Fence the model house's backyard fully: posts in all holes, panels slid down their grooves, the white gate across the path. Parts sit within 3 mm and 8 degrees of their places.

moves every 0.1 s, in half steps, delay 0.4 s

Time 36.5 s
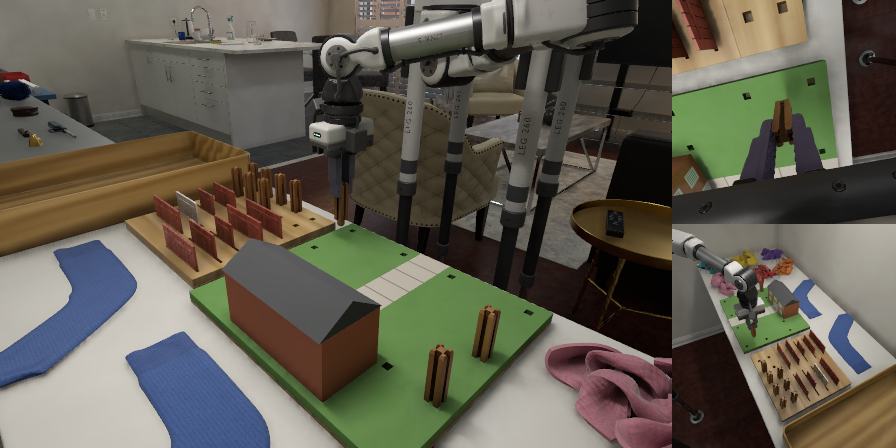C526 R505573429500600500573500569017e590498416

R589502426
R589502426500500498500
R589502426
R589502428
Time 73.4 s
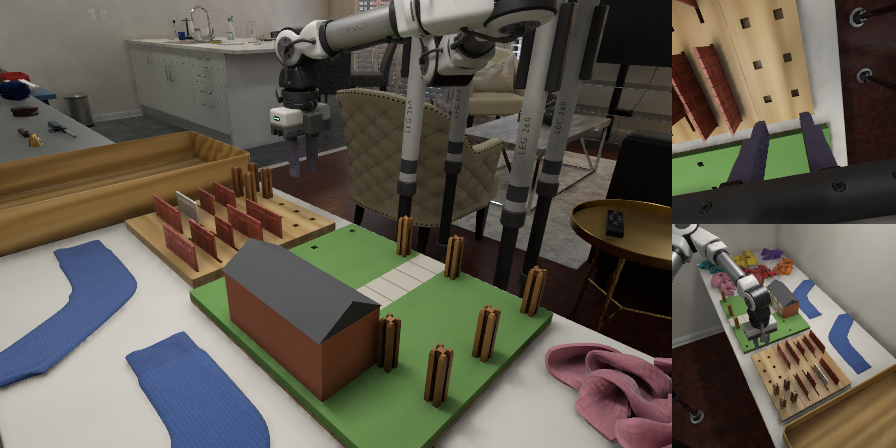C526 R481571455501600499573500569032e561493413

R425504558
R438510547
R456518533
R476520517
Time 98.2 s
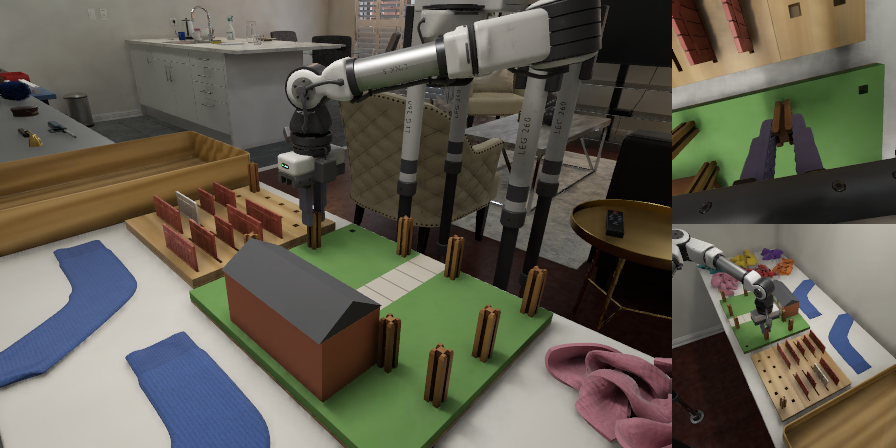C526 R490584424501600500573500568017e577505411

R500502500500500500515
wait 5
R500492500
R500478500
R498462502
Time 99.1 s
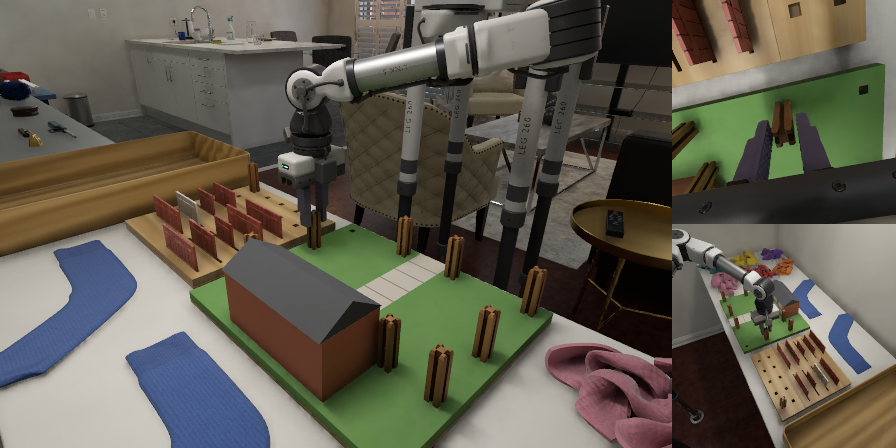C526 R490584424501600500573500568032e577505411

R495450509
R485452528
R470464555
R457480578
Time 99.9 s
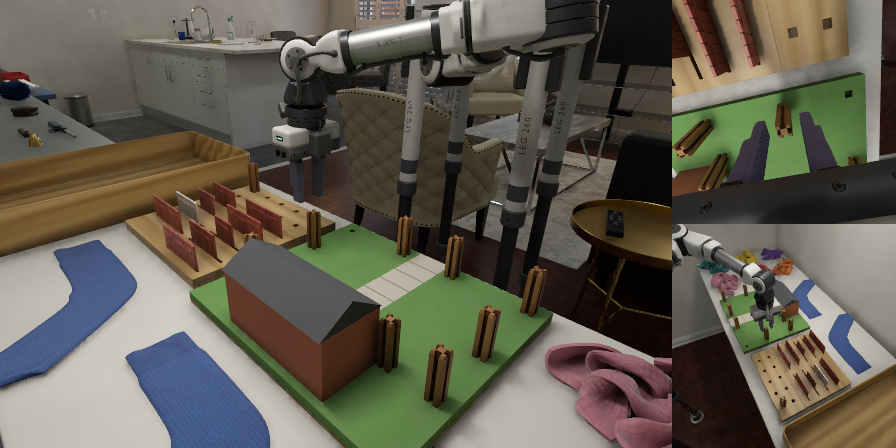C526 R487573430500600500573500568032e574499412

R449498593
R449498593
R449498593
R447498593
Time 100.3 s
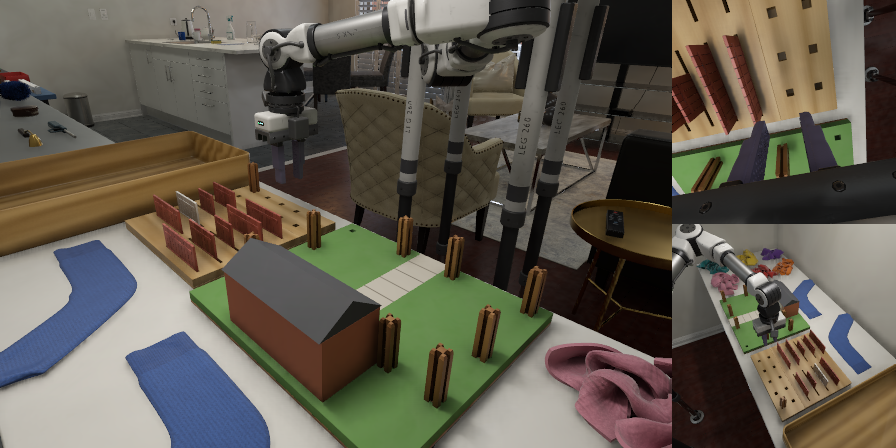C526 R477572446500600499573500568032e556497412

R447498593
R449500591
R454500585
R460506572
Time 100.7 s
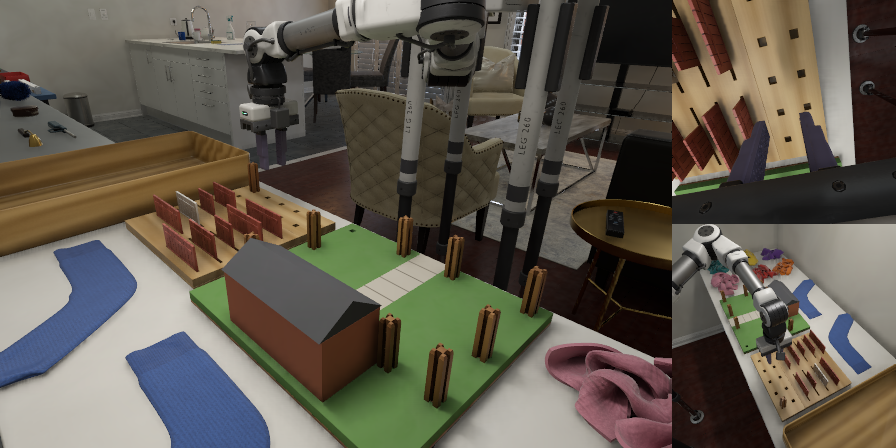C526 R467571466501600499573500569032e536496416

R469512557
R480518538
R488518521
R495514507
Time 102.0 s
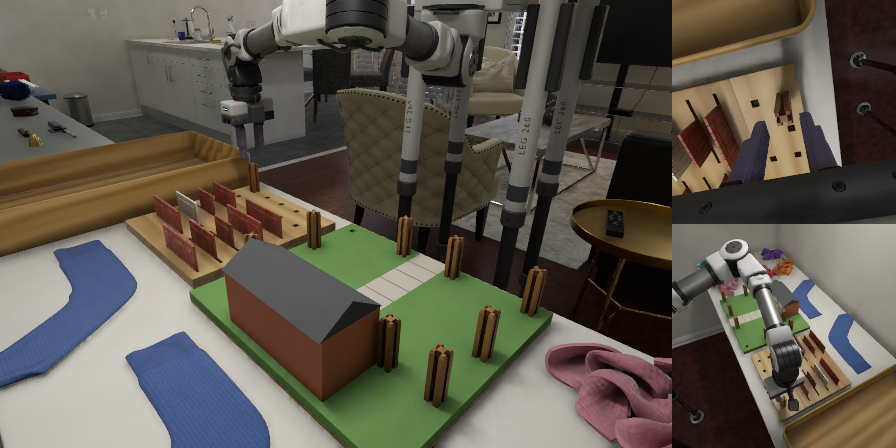C526 R449575496500600500573500568032e507498430

R500526500
R500514500
R500506500
hold
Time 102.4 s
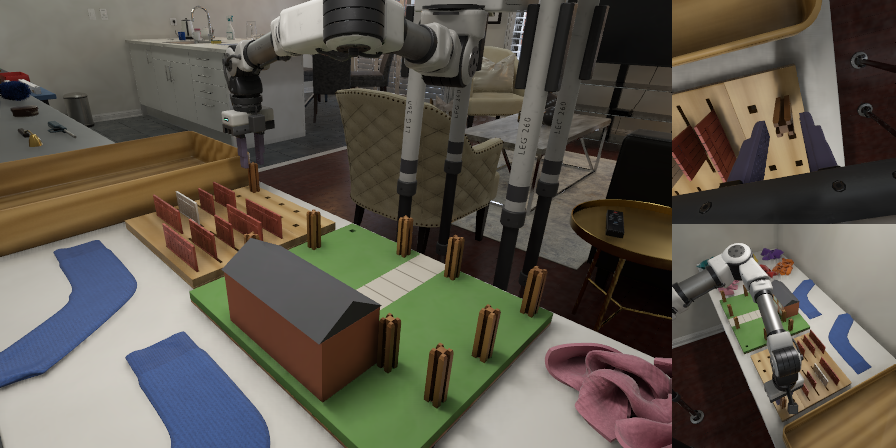C526 R449582496500600500573500568032e506501430

hold
R500500500500500500468
hold
hold
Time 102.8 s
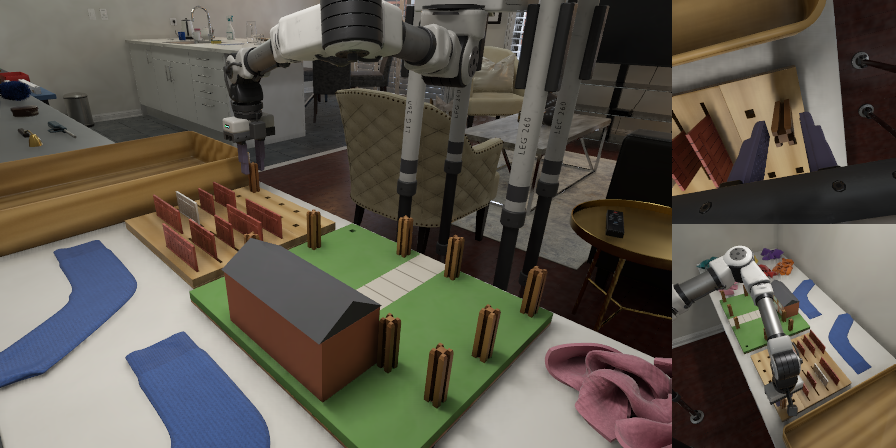C526 R449585496500600499573500568032e506503430

hold
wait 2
R500490500
R500474498
R505458494
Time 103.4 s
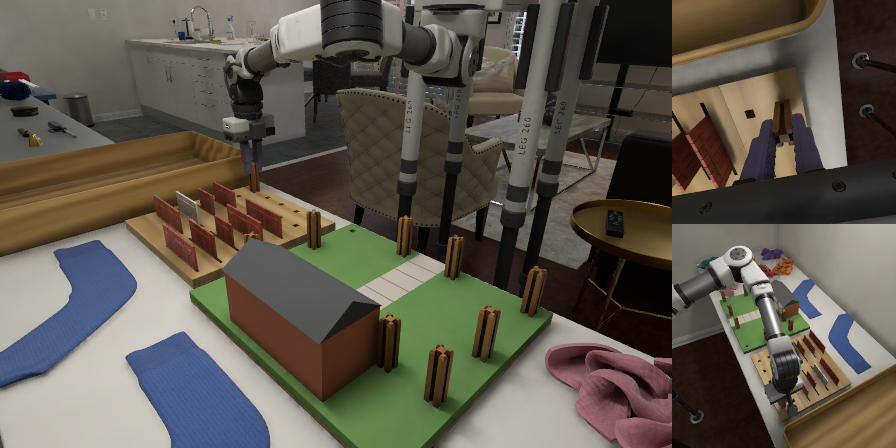C526 R449585496500600499573500568017e506503430

R514450487
R532456469e543480475
R554470446e571484458
R574486430e594488448
R583496423
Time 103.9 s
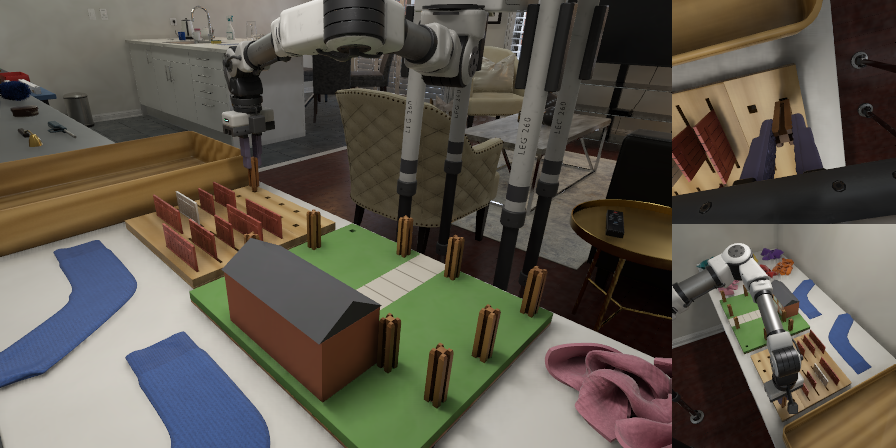C526 R449581496500600500573500568017e507500430

R583502421
R583504421
R583502421
R583502423
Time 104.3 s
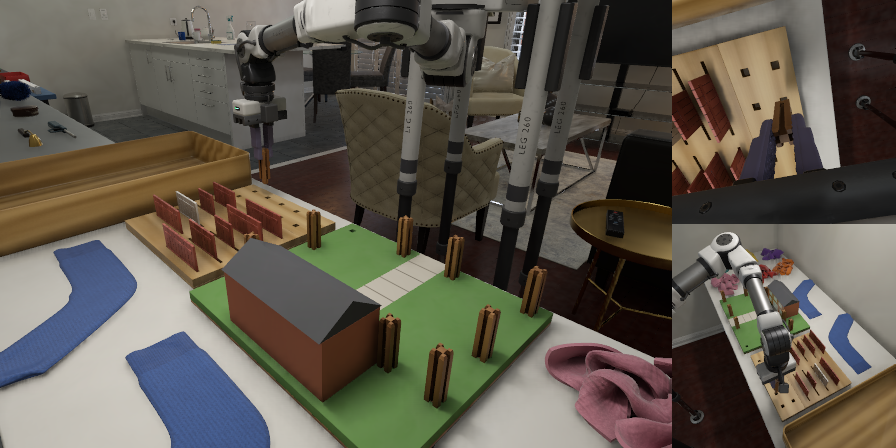C526 R460573486500600500573501568017e521496422

R583502423
R583502421
R581502423
R577504426
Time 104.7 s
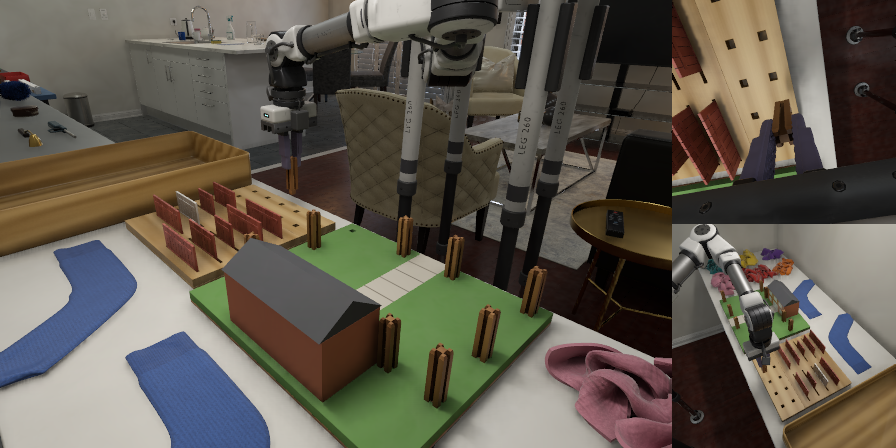C526 R478574469500600500573500568017e546496414

R568508435
R556514446
R538518464
R520520480
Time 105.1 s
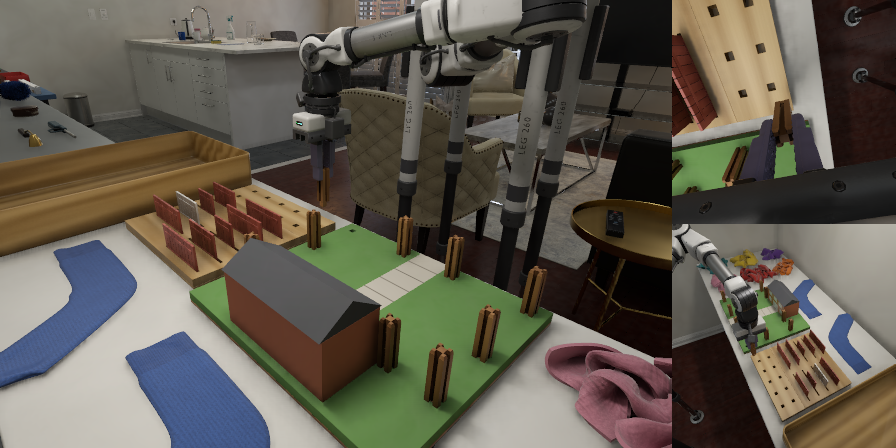C526 R495574453500600500573500568017e574496413

R507518493
hold
hold
hold
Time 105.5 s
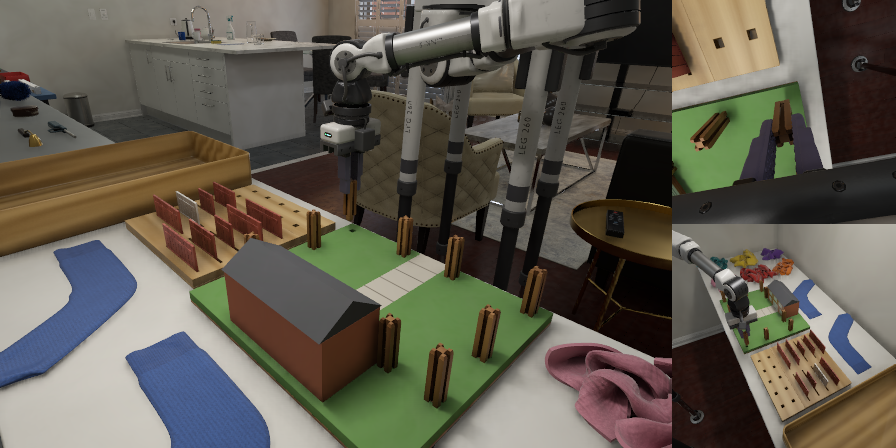C526 R508577442500600500573500568017e592498417

R500502500
R500506500
R498510502500500498500
R498510502
R500510500
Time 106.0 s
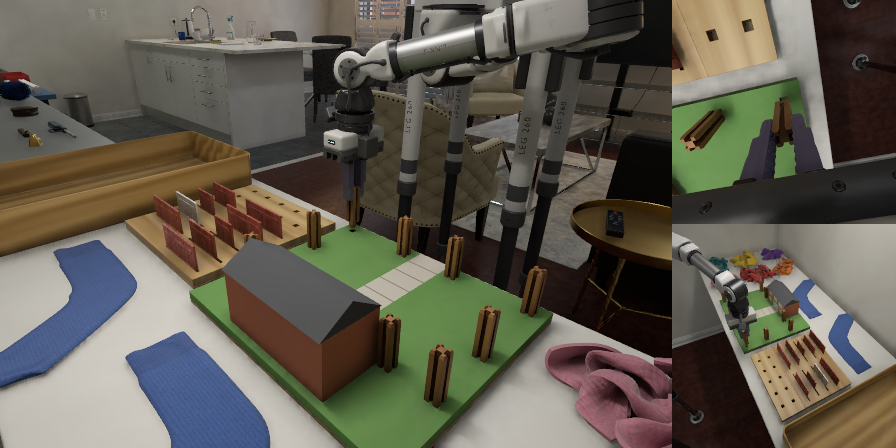C526 R508579441500600500573500568017e592499417

R500510498
R500512500
R500512500
R500510500
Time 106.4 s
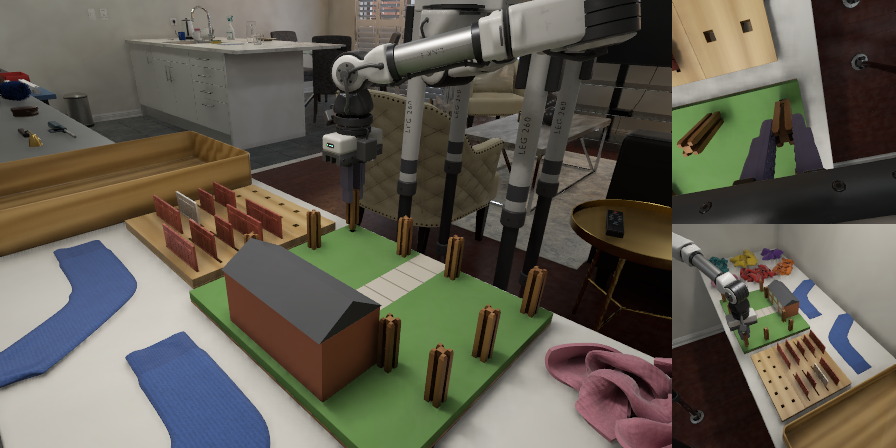C526 R508580441501600500573499568017e591500416

R500510500
R500508500
hold
R500502500
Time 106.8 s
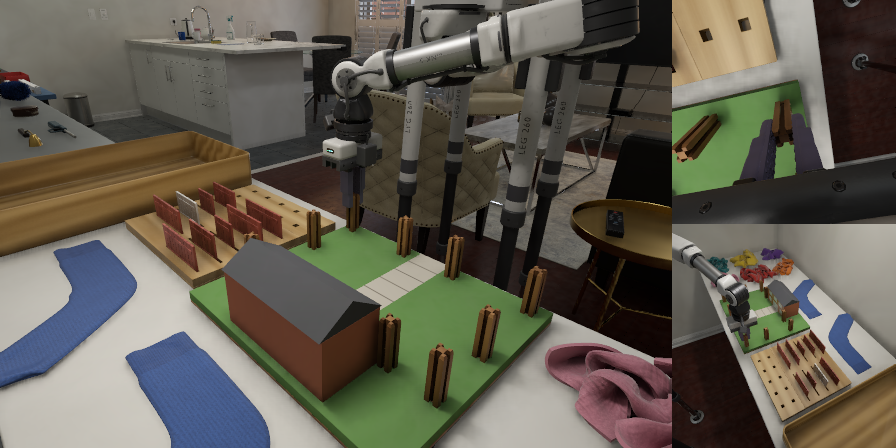C526 R508583441501600500573499568017e591501416

hold
hold
R500502500500500500515
hold
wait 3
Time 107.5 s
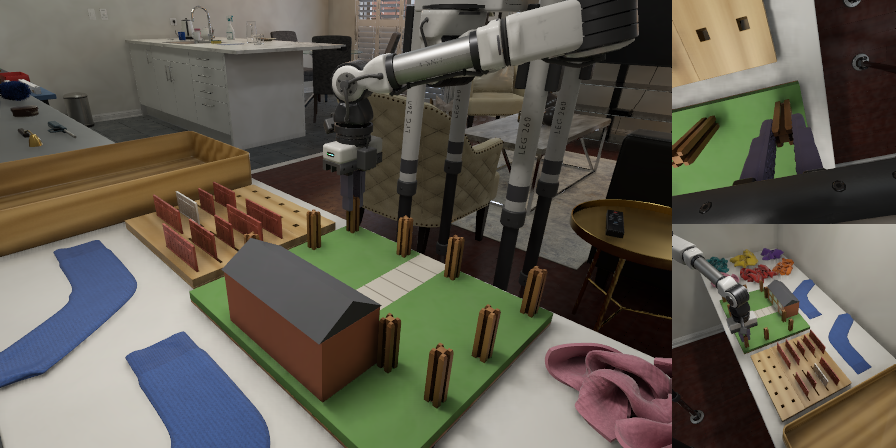C526 R508584441501600500573499568017e591501416

hold
R500492500
R500478500
R496464500
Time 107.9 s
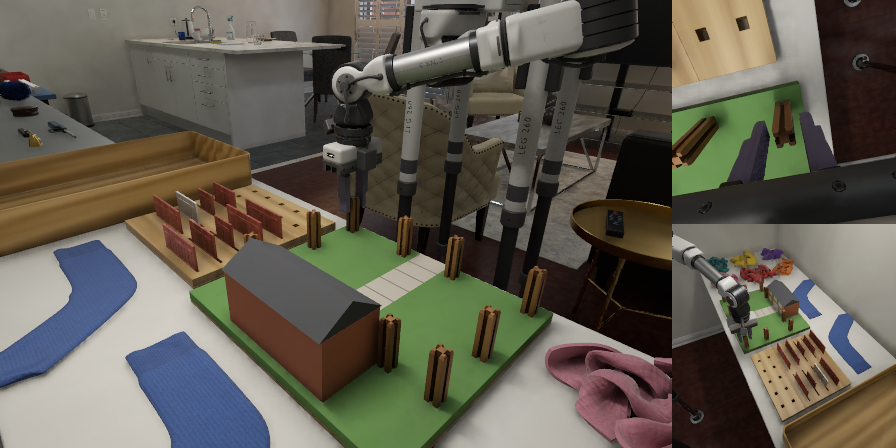C526 R508585441501600500573499568032e591502416

R492454501
R472456503
R441470507
R414486512
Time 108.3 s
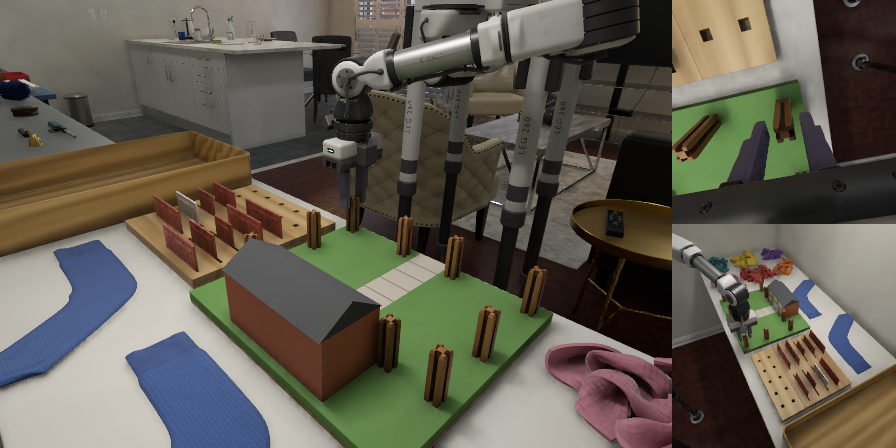C526 R508582441501600500573499568032e591500416

R402500515
R398506515500500502488
R396508514
R398510515
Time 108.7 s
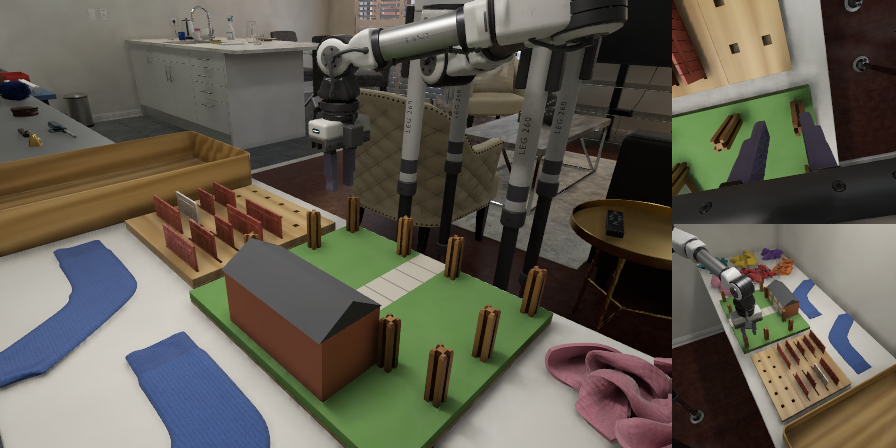C526 R500574442501600500573499568032e585497415

R406512513
R420514511
R437518509
R457522507
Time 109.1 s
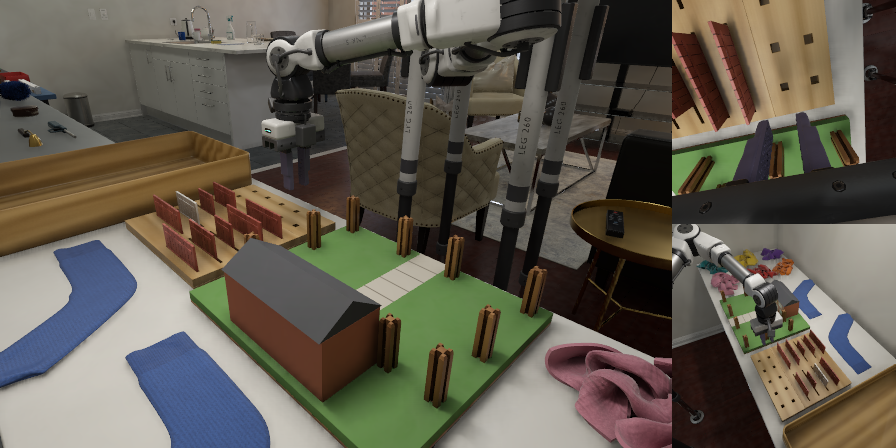C526 R478575445501600500573499568020e562498411

R477520503
R494514501
R500506500
R500502500
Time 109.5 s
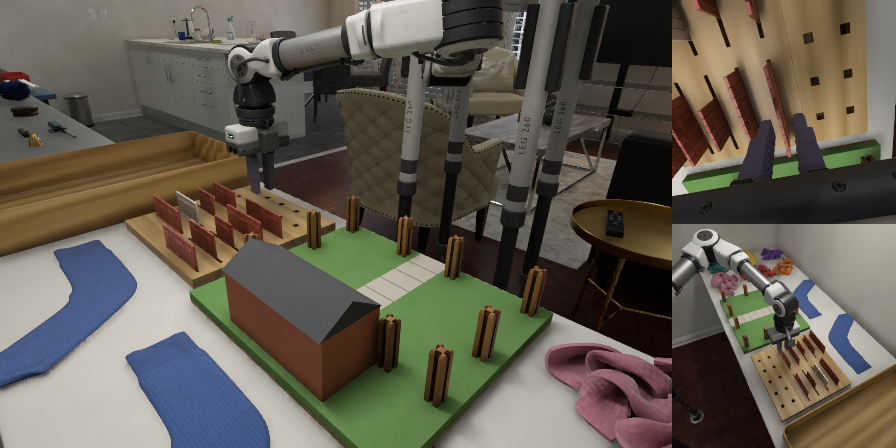C526 R462578447501600500573499568020e544501412

hold
hold
R500512500
R500524500
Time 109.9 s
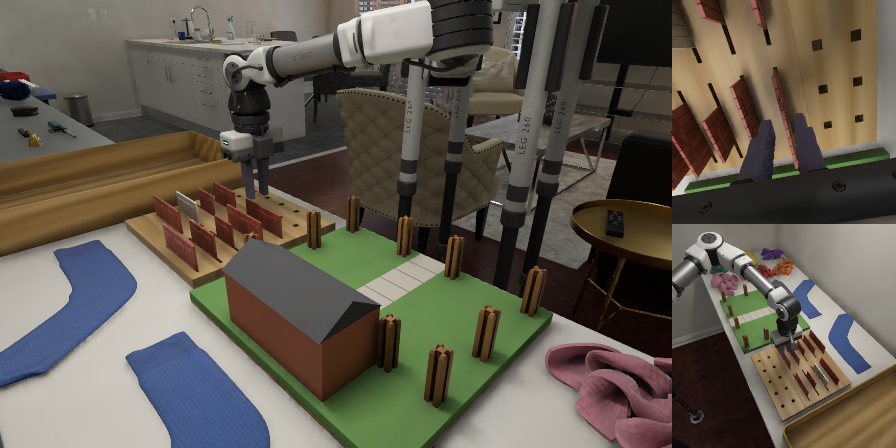C526 R461581448500600500573500568020e541503413

R500536500
R500538500
R500532500
R500520500
R500510500
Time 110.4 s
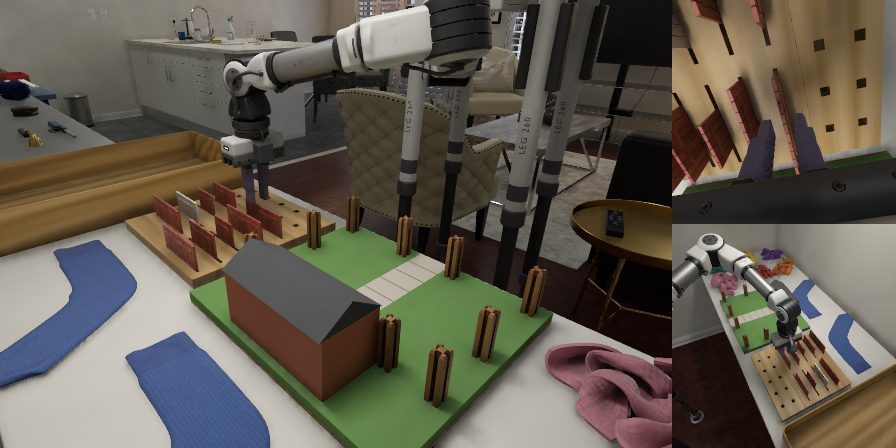C526 R461584448501600500573500568020e541504412

hold
R500500500
R500498500500500500480
hold
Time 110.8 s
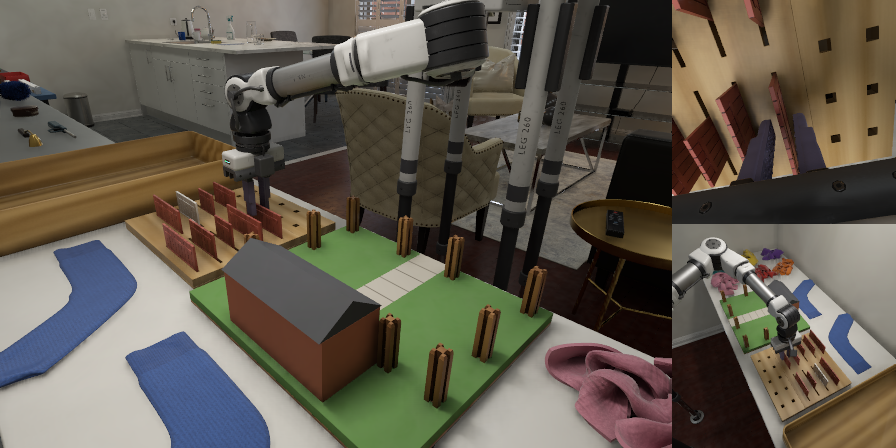C526 R461590447501600500573500568020e540508412

R500500500
hold
hold
hold
R500498500
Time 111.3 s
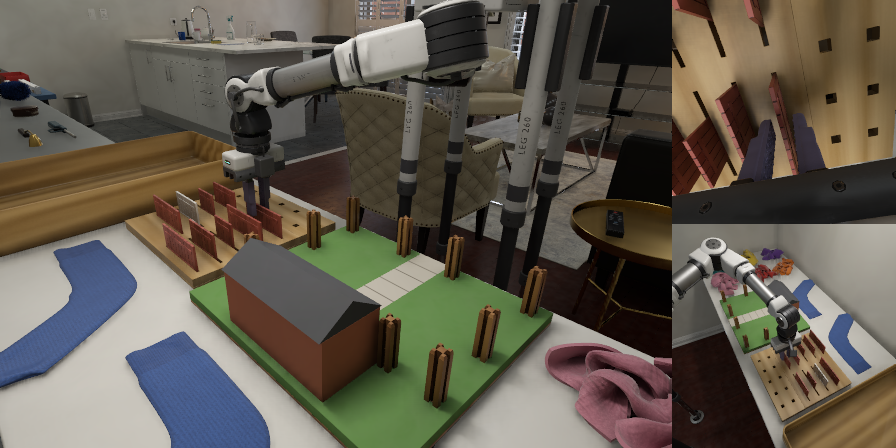C526 R461590447500600500573500568013e540508412

R500486500
R500466498
R505438494500498500500
R511418489500496500500
R525410477498488500500
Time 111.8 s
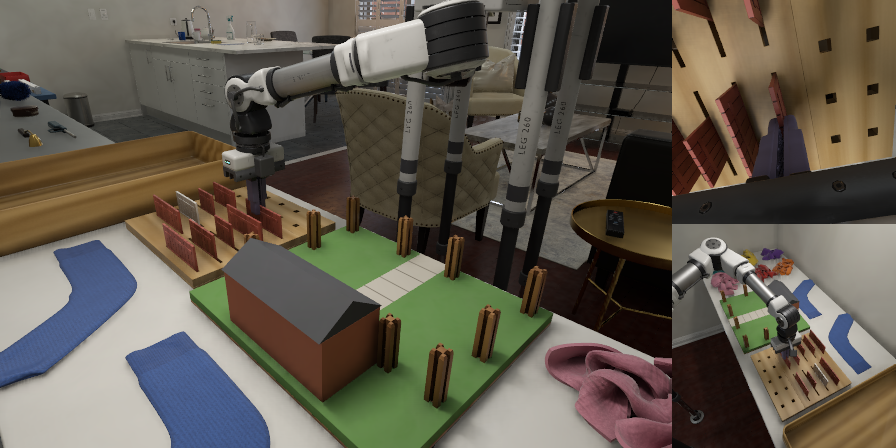C526 R461590447501600500573500568003e540508412

R542414463498480500500e564462499
R556430450500470500500e581468499
R563448441502464500500
R568462437500462498500
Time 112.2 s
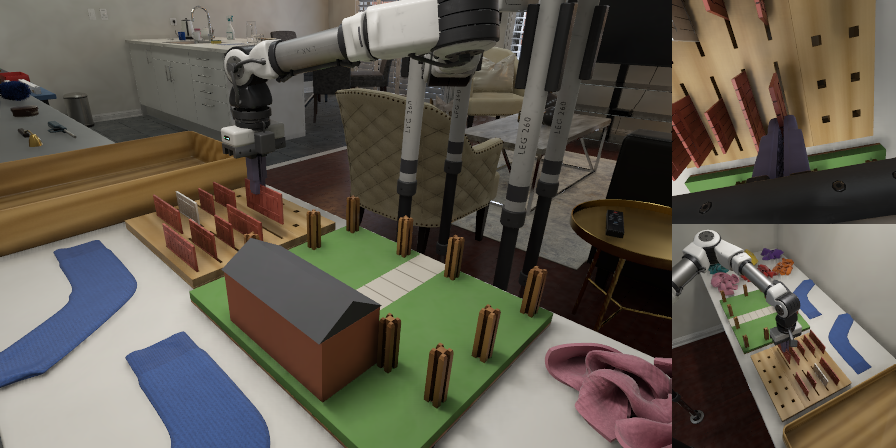C526 R462576446500600500571500570003e543502412

R570472435500464498500
R572480436500464500500e586502508
R574486434500462500500e588526504
R572490432500462500500e581522509
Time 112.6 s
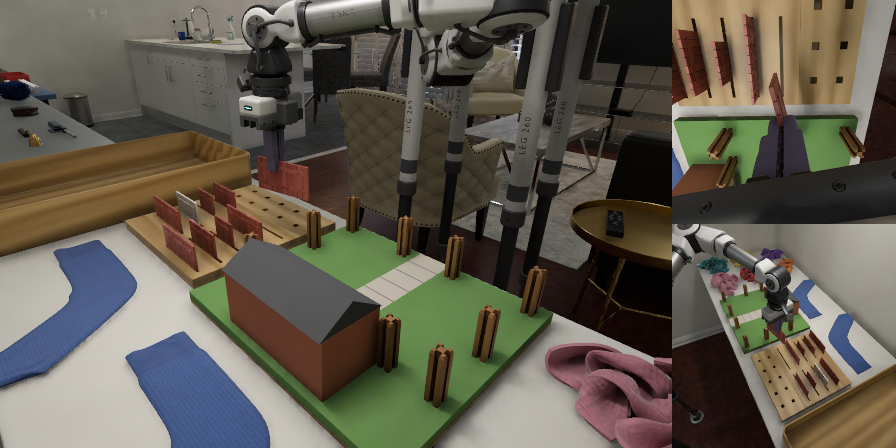C526 R474562435500600500554500584003e559494413

R572494432500462498500e575506517
R572498434500462498500
R574500434500462500500
R574502434500462500500
